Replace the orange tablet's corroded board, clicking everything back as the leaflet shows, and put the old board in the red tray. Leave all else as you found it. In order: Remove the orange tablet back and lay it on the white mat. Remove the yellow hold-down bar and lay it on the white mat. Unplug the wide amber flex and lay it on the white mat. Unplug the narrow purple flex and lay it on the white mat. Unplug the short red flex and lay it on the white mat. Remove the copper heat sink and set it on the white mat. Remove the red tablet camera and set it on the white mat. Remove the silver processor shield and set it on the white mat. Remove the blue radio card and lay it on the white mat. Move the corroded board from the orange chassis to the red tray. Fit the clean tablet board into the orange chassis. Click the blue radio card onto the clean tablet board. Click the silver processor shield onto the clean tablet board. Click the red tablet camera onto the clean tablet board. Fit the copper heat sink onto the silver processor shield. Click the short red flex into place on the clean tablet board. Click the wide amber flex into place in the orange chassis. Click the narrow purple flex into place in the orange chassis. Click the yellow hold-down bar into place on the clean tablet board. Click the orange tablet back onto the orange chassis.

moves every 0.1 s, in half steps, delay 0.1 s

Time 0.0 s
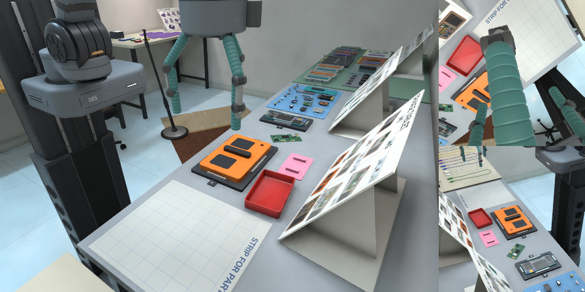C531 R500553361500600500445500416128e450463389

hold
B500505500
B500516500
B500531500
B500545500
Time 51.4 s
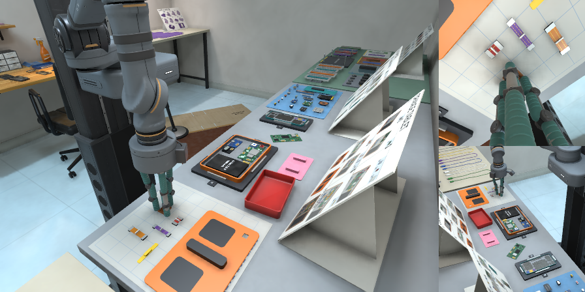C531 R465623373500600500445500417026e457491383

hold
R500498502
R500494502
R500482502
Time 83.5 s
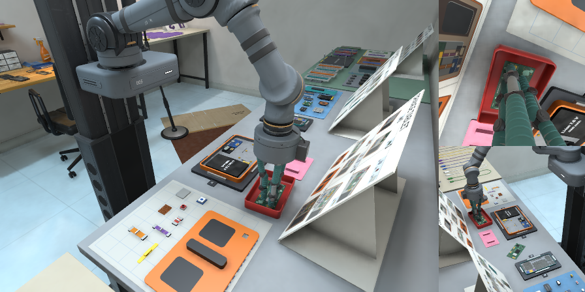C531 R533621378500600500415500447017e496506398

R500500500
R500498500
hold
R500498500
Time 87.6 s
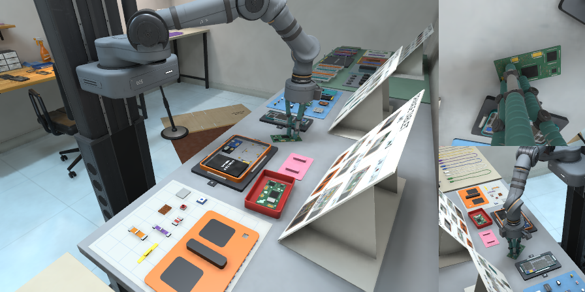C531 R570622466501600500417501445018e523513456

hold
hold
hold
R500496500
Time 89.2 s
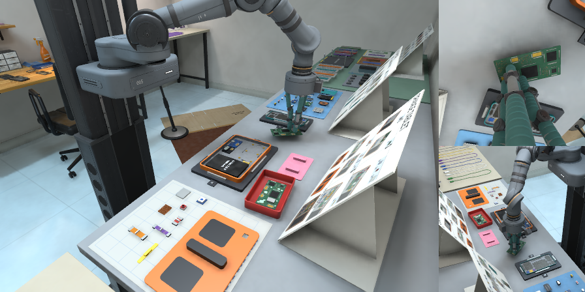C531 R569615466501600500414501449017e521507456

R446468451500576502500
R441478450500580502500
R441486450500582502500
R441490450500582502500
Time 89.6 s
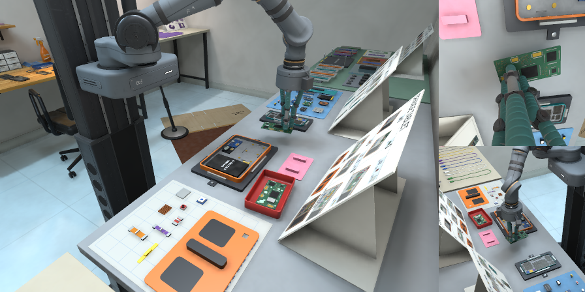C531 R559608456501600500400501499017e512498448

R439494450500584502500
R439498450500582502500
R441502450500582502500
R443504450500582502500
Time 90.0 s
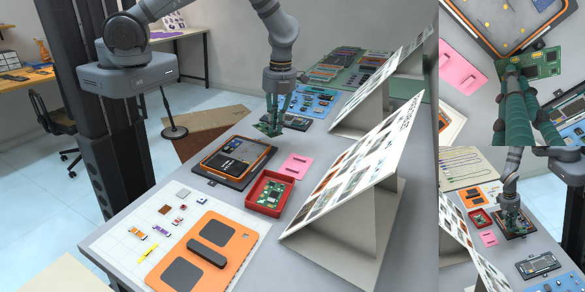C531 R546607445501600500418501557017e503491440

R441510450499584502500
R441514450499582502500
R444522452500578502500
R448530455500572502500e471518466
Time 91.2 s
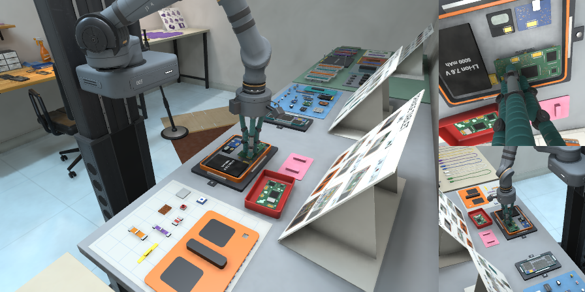C531 R525616427500600501505499600017e492494427

R498512500
R496514501
R498512500e440564508
hold
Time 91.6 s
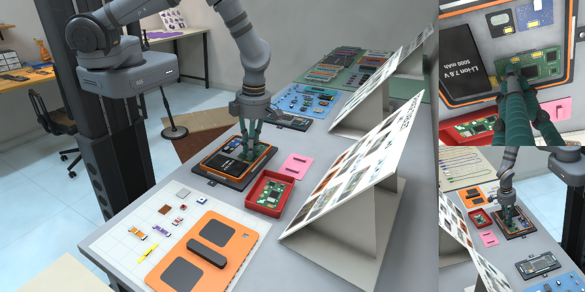C531 R525618427500600500506500600017e487499427

hold
R502504500
hold
hold
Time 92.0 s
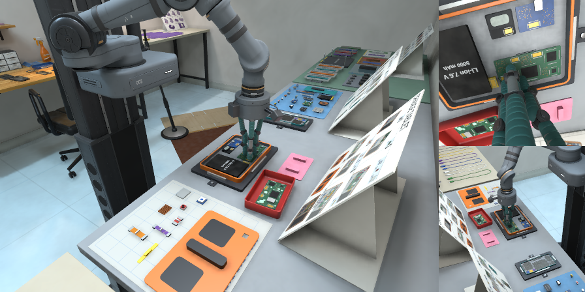C531 R525618427500600499506501600017e481504428

R500502500
R500500500
hold
hold
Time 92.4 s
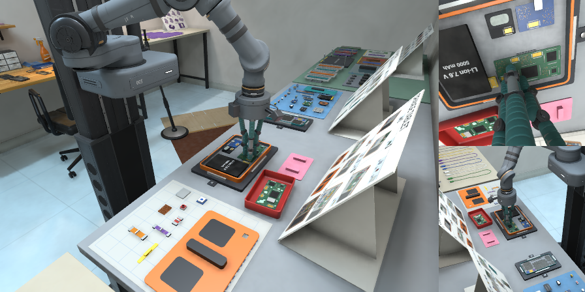C531 R525618427500600500506500600017e482504428

R500500500500500500511
hold
hold
hold
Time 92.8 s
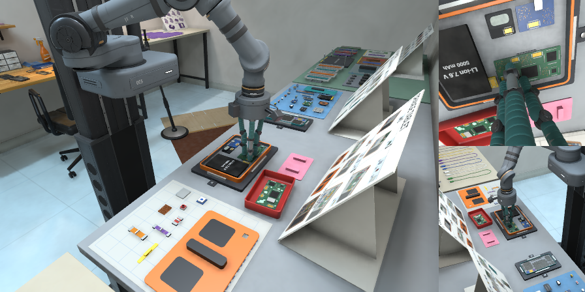C531 R525618427500600500506500600027e482504428

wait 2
R500498500
hold
R500488500
R500474498
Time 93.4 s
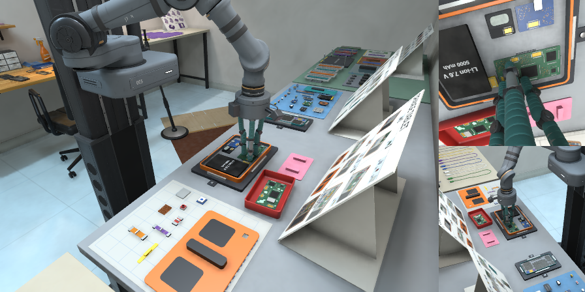C531 R525618427500600500506500600028e481504428

R488460482500484500500
R463454455500458500500
R442458429500434500500
R431472413500420502500
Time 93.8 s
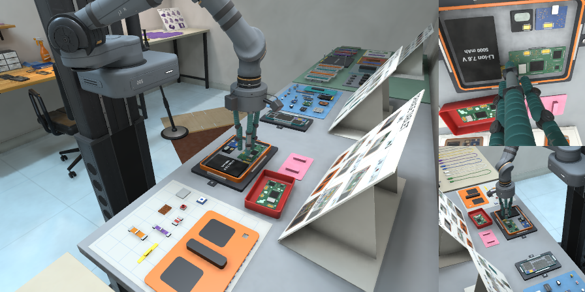C531 R520609421501600499485501599028e477497425

R427488406500412502500
R426498404500410502500
R424506405500410502500e450494446
R422514405500408502500
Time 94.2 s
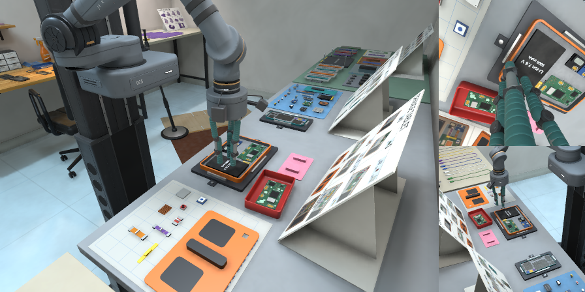C531 R504607401501600500429500570028e466490414

R428526410500412500500
R436538418500420500500
R453544439499440502500
R471542464499466502500
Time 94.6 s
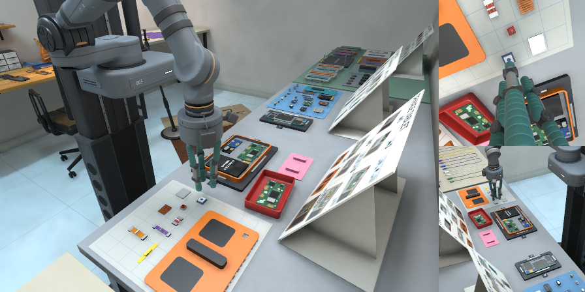C531 R490613382500600501401500516028e458492402

R491530486498486500500
hold
R500502500
R498500500500500500500
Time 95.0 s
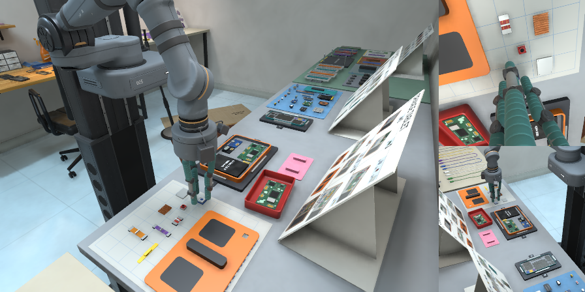C531 R487618379500600500400500506028e458497398

hold
hold
R500508502
R500518502
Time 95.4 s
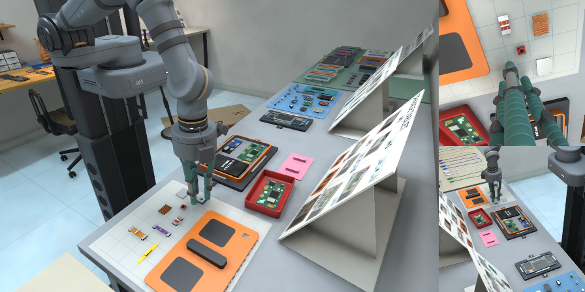C531 R487619379500600500400500506028e458497397

R502520500
R501514498
R500508500
hold
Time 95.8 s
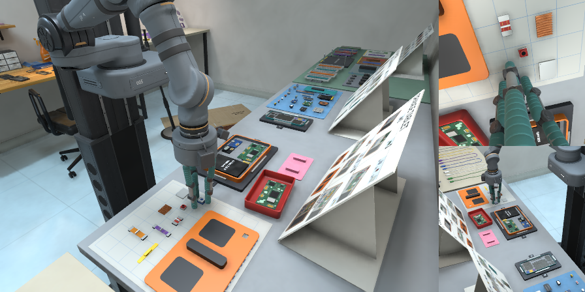C531 R487622379500600500400500506028e459499397

hold
R500500500500500500472
hold
hold
hold
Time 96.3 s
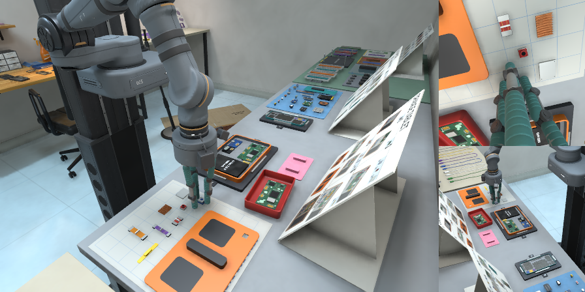C531 R487622379500600500400500506022e459500397

hold
hold
hold
hold
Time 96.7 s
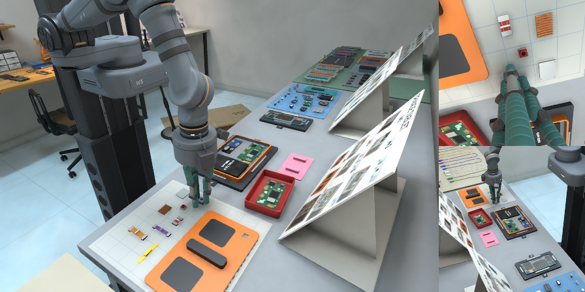C531 R487622379500600500400500506019e459500397

R500498500
R500494500
R500490500
R500480500
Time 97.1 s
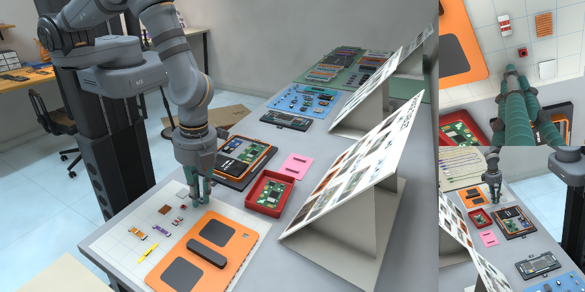C531 R487622379500600500400500506019e459499397

R498474500
R500482500
R500494500
hold
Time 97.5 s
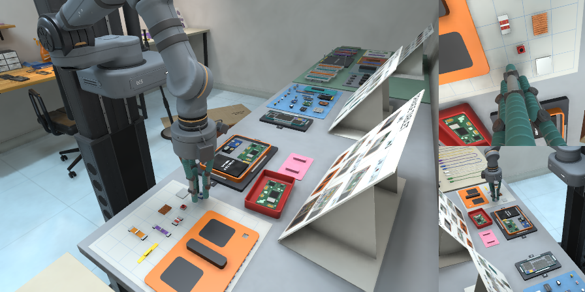C531 R487618379500600500400500506019e458496398

hold
R503486505
R510472516
R528464541
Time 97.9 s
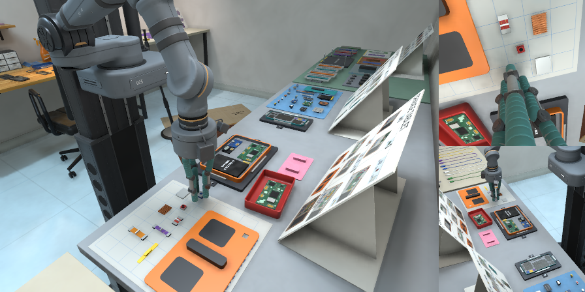C531 R487617380500600500400500506019e458495398

R544462564
R556468583e526482558
R563476596
R567484602
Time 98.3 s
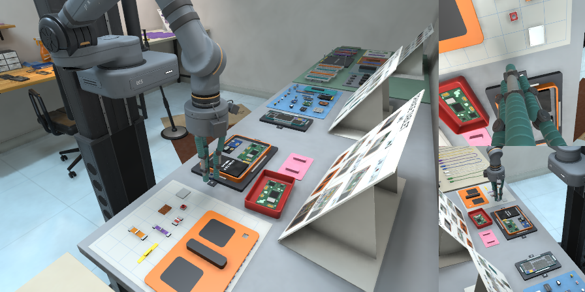C531 R496609392500600500400500506019e461490407

R569492601
R571500601
R569504601
R569508601
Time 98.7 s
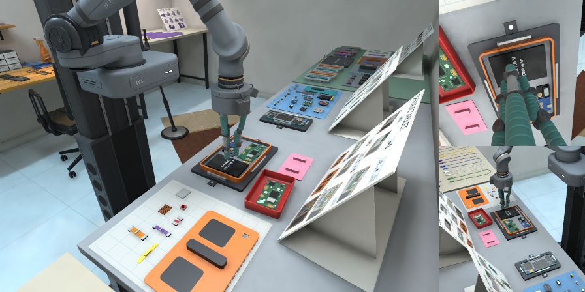C531 R510607414499600500400499506019e471490420

R566516600
R562526590e543538552
R553532578e537542545
R534532550e529534528
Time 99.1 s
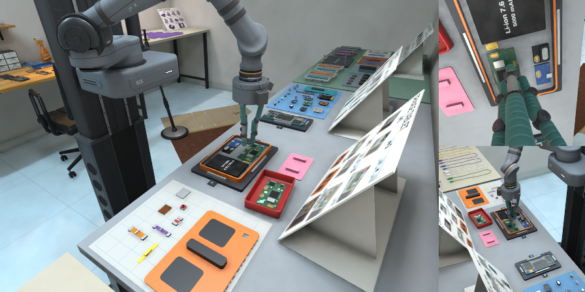C531 R524610435499600500400499506019e482496432

R518530525
R508518506
hold
hold
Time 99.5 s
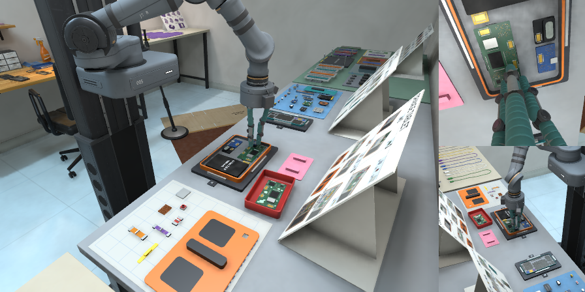C531 R529616443500600500400500506019e487501436

R498500500
R500502500
R500508500
R500514500
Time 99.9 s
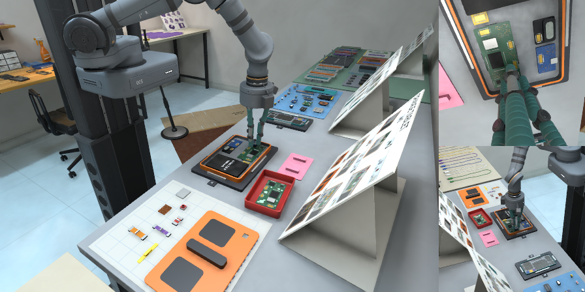C531 R529616443500600500400500506019e487501436

R500516500
R500514500
hold
R500508500498500500500
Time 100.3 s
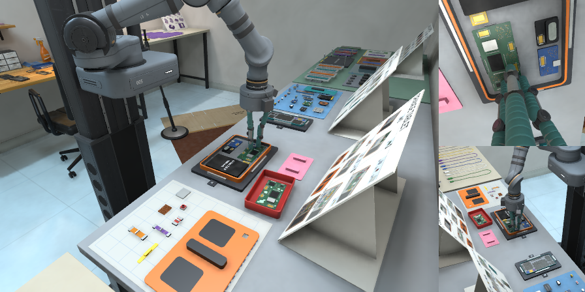C531 R529619442500600500400500506019e488503436

hold
hold
R500506500
R500502500
R500500500
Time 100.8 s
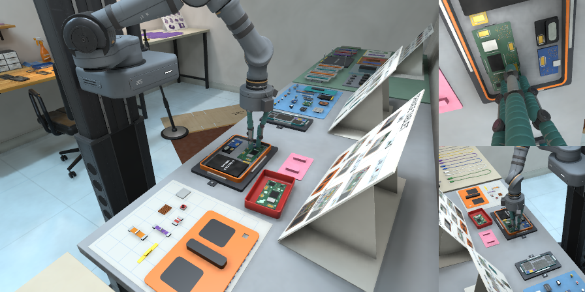C531 R529619442500600500400500506019e488503436

R500498500
hold
R500500500
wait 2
R500500500500500500510
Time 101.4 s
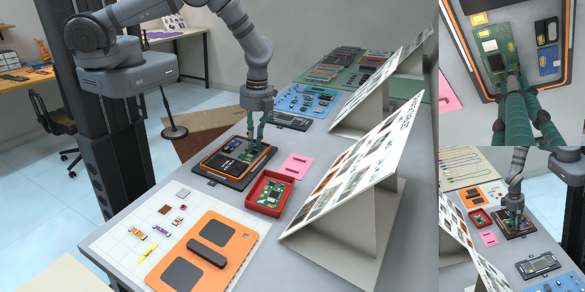C531 R529619442500600500400500506019e488503437

R500500500500500500509
hold
hold
hold
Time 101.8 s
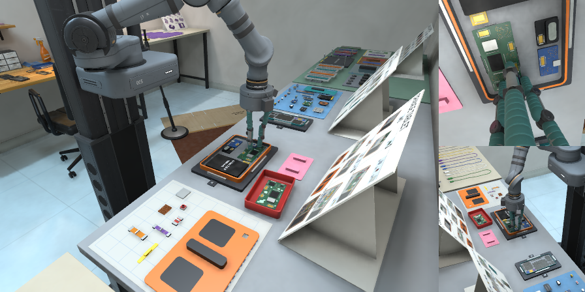C531 R529619443500600500400500506028e488503437

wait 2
R500498500
R500490500
R500476500
R487462487500508500500
R463454463500520500500
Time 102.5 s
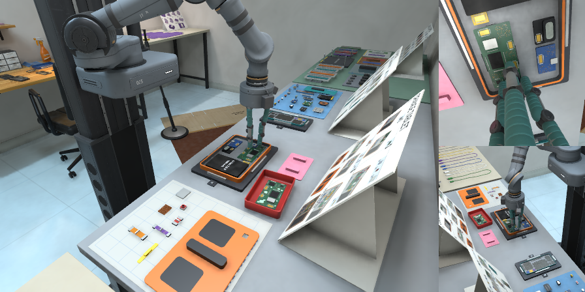C531 R529615442500600500400500506028e487501436

R436458439500534500500
R423470424500544500500
R415482417500548500500
R413490416500550502500
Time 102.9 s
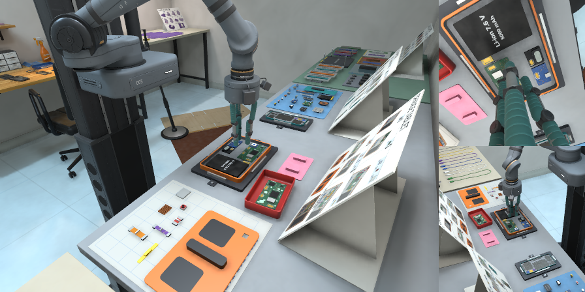C531 R515607428501600500406501533028e476492430

R413496416500552502500
R412502414500552502500e434492456
R412508414500550502500e438498455
R411514416500548502500
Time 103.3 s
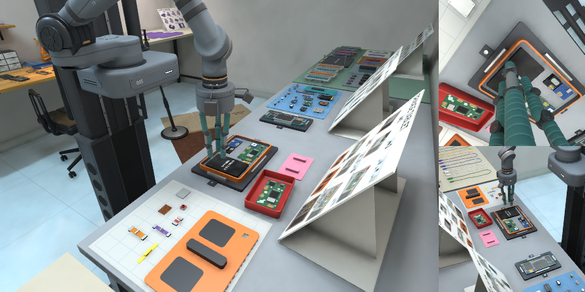C531 R497607410501600500425500566028e461487420

R418522421499546502500
R427532427499542502500
R447534447498532500500e483514461
R468534468500518500500e495518470
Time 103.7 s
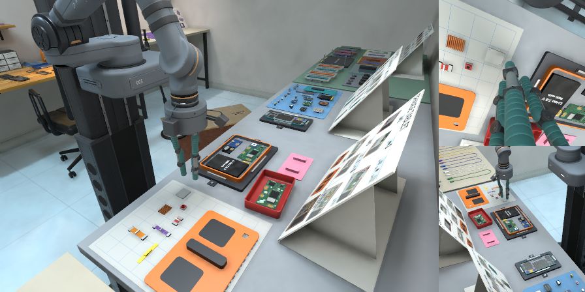C531 R480612393500600500450500587028e451489410

R487526487500508500500e504516483
hold
hold
hold
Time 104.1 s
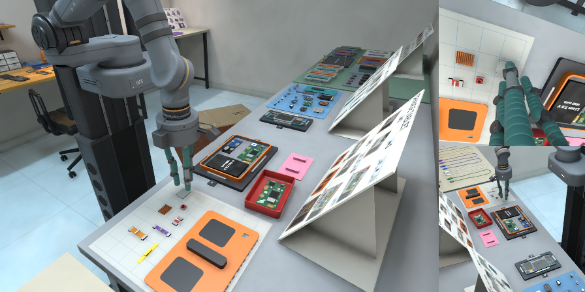C531 R477616391500600501456500590028e451492405

hold
R500508500498500500515
R500516500
R500520502500502500500
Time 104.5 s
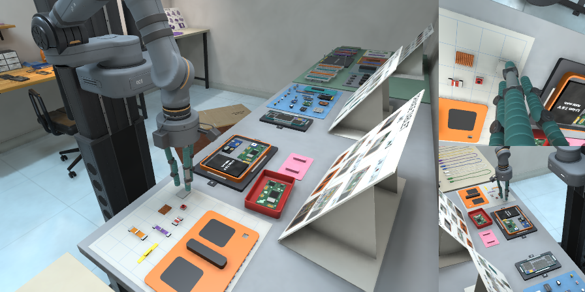C531 R477617391500600500456500590029e451492405

R500520502
R500518500500502500500
R500516500
hold
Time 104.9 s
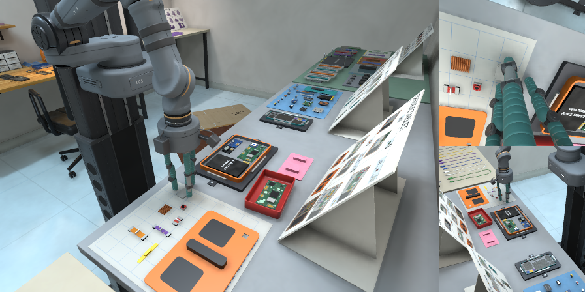C531 R477622391500600500457500590043e453495405

R502502500
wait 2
R500500500500500500460
R500500500500500500460
R500500500500500500460
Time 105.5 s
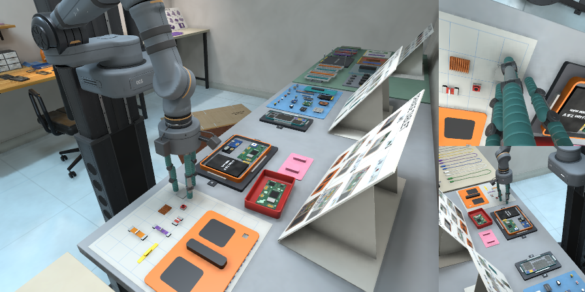C531 R477622391500600500457500590043e453496404

R500500500500500500462
hold
hold
hold
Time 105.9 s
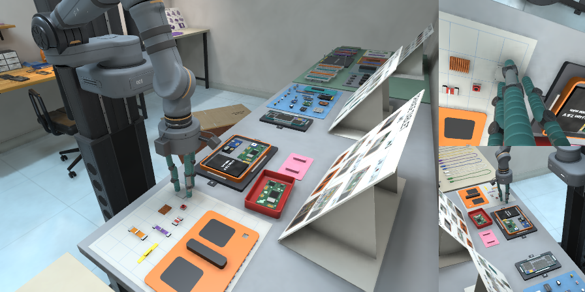C531 R477622391500600500457500590033e454496404

hold
hold
R500496500
R500490500
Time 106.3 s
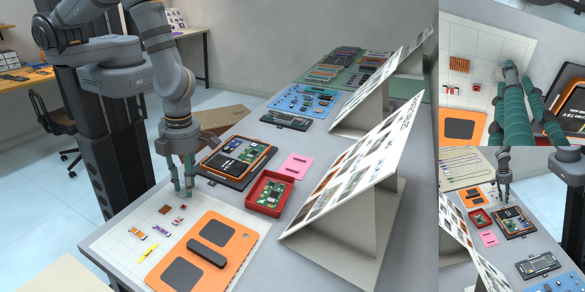C531 R477622391500600500457500590033e454496404

R500480500
R500474500
R498480500
hold
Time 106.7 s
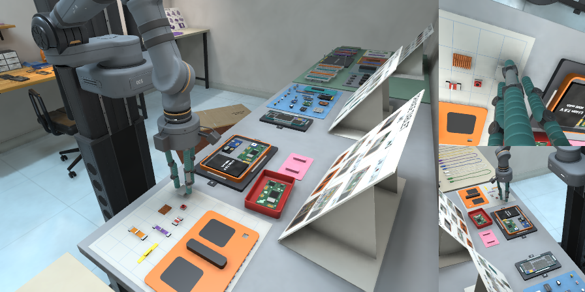C531 R477618391500600500457500590033e452493405

hold
hold
R507486504
R518468514
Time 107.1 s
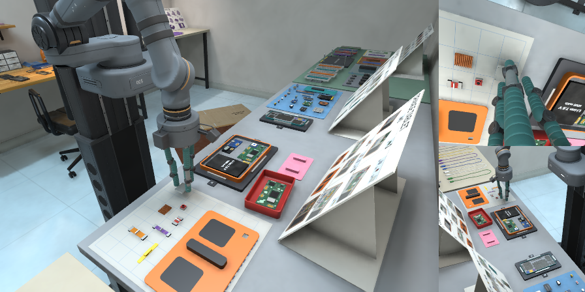C531 R477618391500600500457500590033e452492405

R543458535
R569460558
R591468573
R599478582500498500500
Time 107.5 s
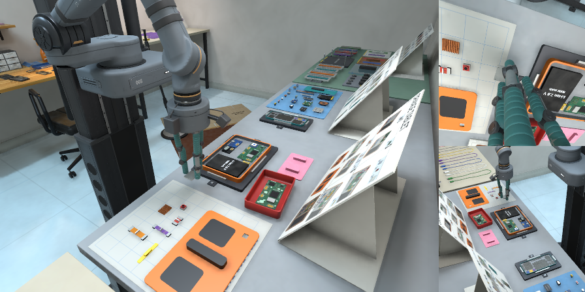C531 R485610398500600500457500590033e455487411

R602490585e559514550
R602498585e562522547
R602504585e570532545
R601512581500498500500e568534544
